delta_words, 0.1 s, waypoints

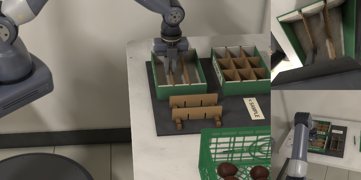R 98 872 1297, -1 100 -1, 100 1 6, 11. Camera 1659, -1 59 81, 100 2 0

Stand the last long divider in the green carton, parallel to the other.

R up 1 tipaway 1 open 3
